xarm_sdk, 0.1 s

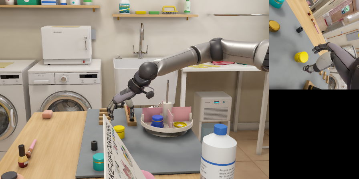R 472 -501 95, -6 -17 -98, 96 -29 -1, 57, tips 13 4 105, 20 74 105, 6 74 106, -8 34 55. Base. Camera 835 512 486, -37 -89 -26, -93 38 1
arm.set_servo_cartesian([471.8, -500.9, 94.9, -179.6, 10.6, 73.1])
arm.set_gripper_position(605)
arm.move_thumb(12.7, 4.3, 104.6)
arm.move_index(20.1, 74.4, 105.5)
arm.move_middle(5.9, 74.1, 105.5)
arm.move_ring(-8.2, 33.7, 55.1)
base.move(0.0, 0.0, 0.0)

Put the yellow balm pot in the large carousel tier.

arm.set_servo_cartesian([481.5, -503.3, 84.0, -180.4, 9.8, 74.7])
arm.set_gripper_position(604)
arm.move_thumb(12.7, 4.1, 104.6)
arm.move_index(20.1, 74.6, 105.5)
arm.move_middle(5.8, 74.3, 105.5)
arm.move_ring(-8.2, 33.6, 54.7)
